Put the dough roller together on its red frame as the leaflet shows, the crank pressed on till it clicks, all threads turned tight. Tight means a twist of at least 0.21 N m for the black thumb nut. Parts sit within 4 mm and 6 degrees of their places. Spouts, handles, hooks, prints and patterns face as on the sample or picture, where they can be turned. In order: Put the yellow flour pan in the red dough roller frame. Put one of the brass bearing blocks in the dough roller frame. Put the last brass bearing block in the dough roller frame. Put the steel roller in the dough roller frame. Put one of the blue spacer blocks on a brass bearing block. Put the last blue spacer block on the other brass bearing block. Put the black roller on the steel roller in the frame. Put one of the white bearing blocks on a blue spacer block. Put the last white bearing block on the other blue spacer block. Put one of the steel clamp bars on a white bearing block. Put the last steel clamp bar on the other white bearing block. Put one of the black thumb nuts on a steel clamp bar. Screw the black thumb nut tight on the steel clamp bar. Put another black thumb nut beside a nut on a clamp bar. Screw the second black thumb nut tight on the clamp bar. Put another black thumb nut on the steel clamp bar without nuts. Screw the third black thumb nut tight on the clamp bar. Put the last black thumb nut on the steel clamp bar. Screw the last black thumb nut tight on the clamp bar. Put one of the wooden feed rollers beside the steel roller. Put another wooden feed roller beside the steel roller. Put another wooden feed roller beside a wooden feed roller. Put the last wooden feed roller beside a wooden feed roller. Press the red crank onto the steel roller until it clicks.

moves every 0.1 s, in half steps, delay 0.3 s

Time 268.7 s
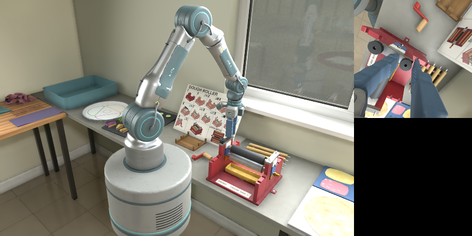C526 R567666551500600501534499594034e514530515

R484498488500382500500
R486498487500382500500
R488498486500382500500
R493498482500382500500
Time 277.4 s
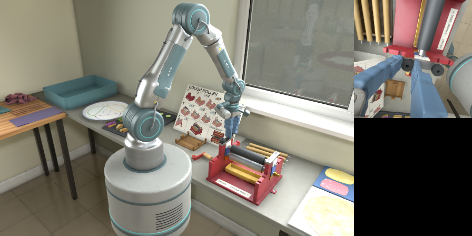C526 R563666545500600501428501430025e512528511

hold
R494498500500532500500
R493498504500564500500
R494498508500588500500
R495498509500604500500
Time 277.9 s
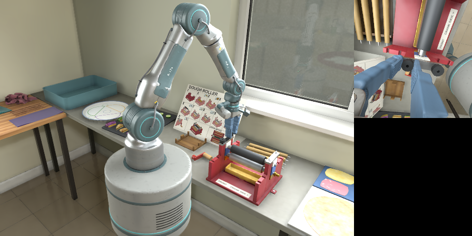C526 R563666545500600501427500432025e512528511

R498498510500610500500
R500498510500610500500
R502498510500610500500
R504498509500610500500
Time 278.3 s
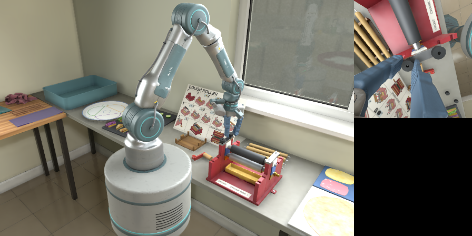C526 R562666547500600501400500495024e512528512

R506498508500610500500
R509498505500610500500
R510498503500610500500
R511498501500610500500
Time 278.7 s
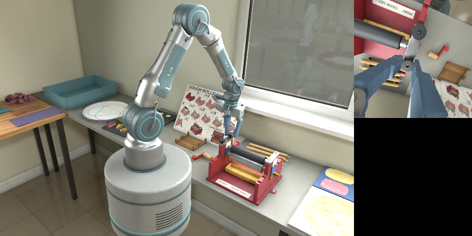C526 R563666549500600501429500570024e512529514

R513498499499610502500
R512498497500610502500
R511498494500608500500
R510498492498608501500
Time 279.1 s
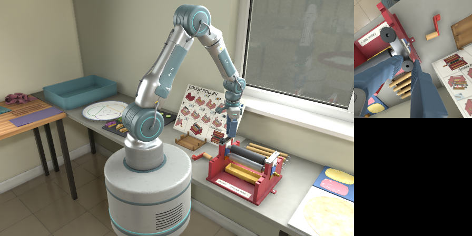C526 R565666550500600501504499600025e513530514

R510498489498610501500
R507498487499610501500
R505498486497610501500
R502498486497610501500
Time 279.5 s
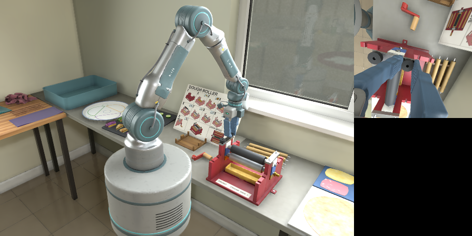C526 R568667549500600501576499565025e515531514

R499498486500610502500
R496498486500608502500
R495498489499594502500
R495498489499574503500
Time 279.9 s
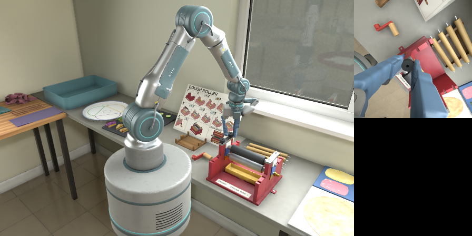C526 R569667547500600501599500487025e515530513

R496498493500544500500
hold
hold
hold
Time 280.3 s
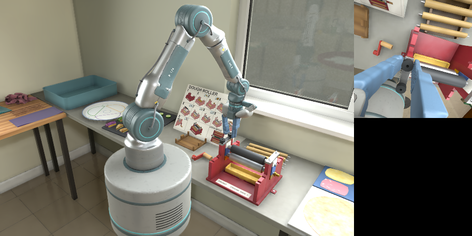C526 R568667545500600501572500431025e515530512

R500498497500500500510
R500498497500500500509
hold
hold
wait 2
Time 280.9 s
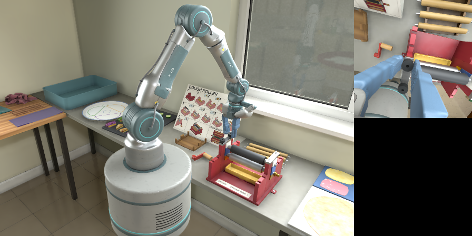C526 R568667545501600501570500429026e514530512

R500498500500484500500
R506498500500454500500
R508498503500426500500
R508498507500404500500
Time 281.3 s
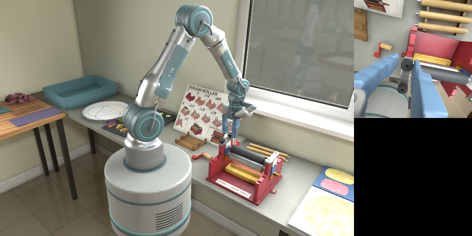C526 R568667545500600501571500430034e515530512

R504498512500394500500
R500498515502390499500
R495496514502390500500
R492496513500390500500
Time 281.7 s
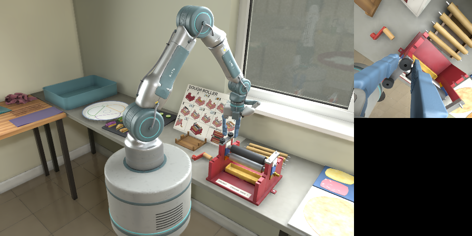C526 R570667546500600500598500482034e516531513

R490498511500390500500
R486500510500390500500
R485498507501390499500
R483496504502390499500
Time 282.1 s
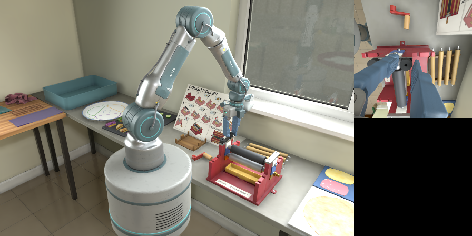C526 R569666550500600500579500561034e515531514

R483496501500390500500
R485498497500390500500
R486498494502390500500
R486498490502390500500
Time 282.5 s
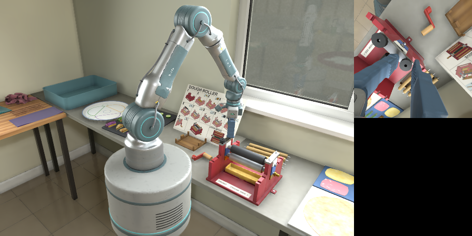C526 R566667551501600500508500600034e514530515

R486498487500390500500
R488498486500390500500
R491498484500390500500
R495498482500390500500
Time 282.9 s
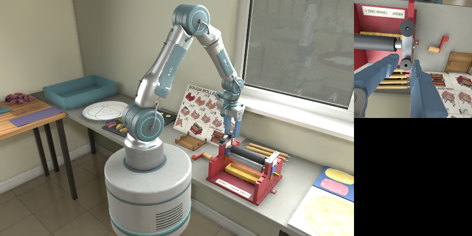C526 R563667550500600501432499573034e512529514

R499498482500390500500
R501498484500390500500
R504498486500398500500
R508498490501414498500
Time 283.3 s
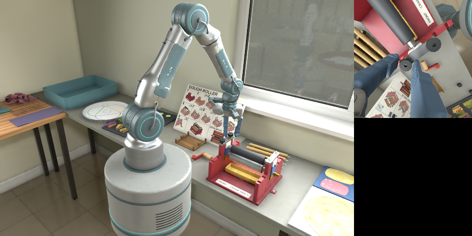C526 R561667547500600501400500499034e511528513

R508498493501440498481
R502496497500472500500
hold
hold
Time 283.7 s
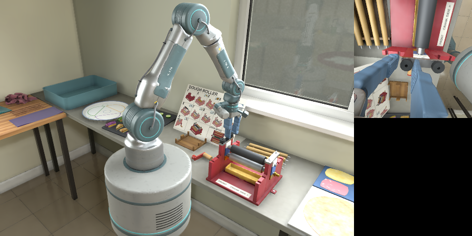C526 R563667545500600501425501434034e512528511

hold
hold
R494498500500532500500
R493496504500566500500
R494498508500590500500
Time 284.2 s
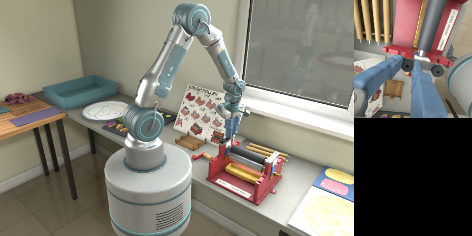C526 R563667545500600501429500429025e512528511

R494498510500604500500
R497498512500610500500
R500498512500610500500
R502498512500610500500
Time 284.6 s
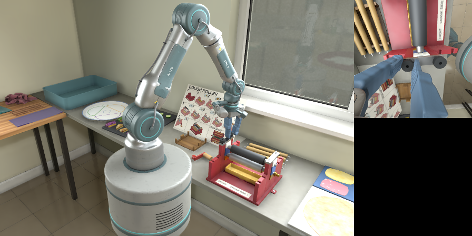C526 R563667546500600501407500464025e512528512

R505498511498610500500
R507498510498610501500
R511496507500610500500
R512496505501610498500
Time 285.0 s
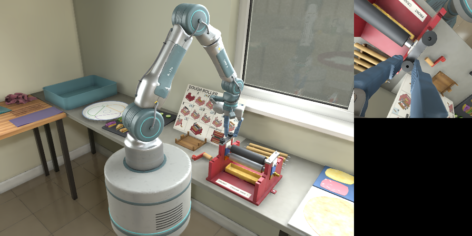C526 R562667548500600501410500544024e512529513

R512498502500612500500
R513496500500612500500
R512496497500610500500
R513496494500610500500
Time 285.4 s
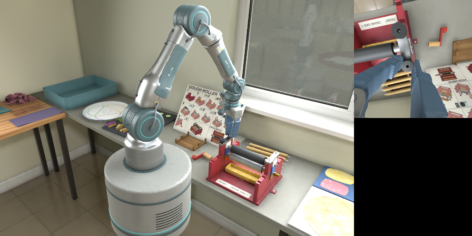C526 R564667550500600500472500596025e513530514

R512496491500610500500
R510496489500610500500
R507498487499610501500
R505498486499610502500
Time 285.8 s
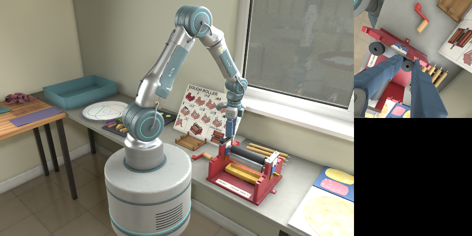C526 R567667550500600501553499585025e515531514

R502498484499612502500
R499498484498612502500
R496498484498608502500
R495498487499594502500
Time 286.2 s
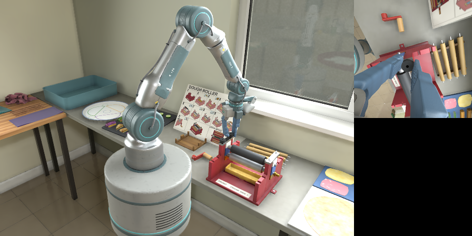C526 R568667548500600501598500518025e515531513

R495498489499574503500
R495498493500544500500
hold
hold
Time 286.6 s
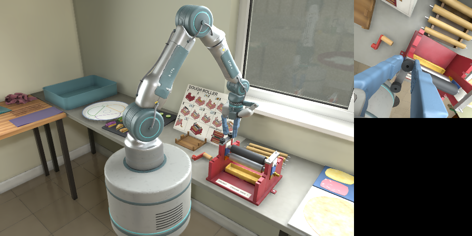C526 R568667546501600501582500443025e515530512

hold
R499498496500500500510
R499498496500500500509
hold
hold
